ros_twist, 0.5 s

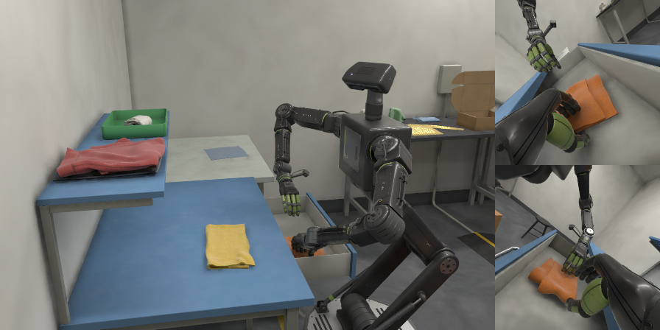R 298 -82 811, 0 41 -91, 1 91 41, 45, tips 15 17 124, 21 77 125, 4 77 125, -12 77 121, -28 79 110. L 298 103 715, 0 -28 -96, 0 96 -28, 47, tips 15 -16 125, 21 -78 125, 4 -78 125, -12 -78 122, -27 -80 109. Base. Camera 725 1529 1574, -13 -94 -31, -99 15 -1

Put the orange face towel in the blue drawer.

right_twist: {linear: {x: 0.000, y: 0.000, z: 0.000}, angular: {x: 0.00, y: 0.00, z: 0.00}}
right_gripper: {position: 0.045}
right_thumb: {thumb_x: 0.000, thumb_y: 0.000, thumb_z: 0.000}
right_index: {index_x: 0.000, index_y: 0.000, index_z: 0.000}
right_middle: {middle_x: 0.000, middle_y: 0.000, middle_z: 0.000}
right_ring: {ring_x: 0.000, ring_y: 0.000, ring_z: 0.000}
right_little: {little_x: 0.000, little_y: 0.000, little_z: 0.000}
left_twist: {linear: {x: 0.000, y: -0.006, z: 0.001}, angular: {x: 0.03, y: -0.01, z: 0.00}}
left_gripper: {position: 0.002}
left_thumb: {thumb_x: 0.004, thumb_y: -0.071, thumb_z: -0.019}
left_index: {index_x: 0.000, index_y: 0.038, index_z: -0.008}
left_middle: {middle_x: 0.000, middle_y: 0.021, middle_z: -0.006}
left_ring: {ring_x: 0.000, ring_y: 0.017, ring_z: 0.000}
left_little: {little_x: 0.000, little_y: 0.018, little_z: 0.000}
cmd_vel: {linear: {x: 0.000, y: 0.000}, angular: {z: 0.000}}
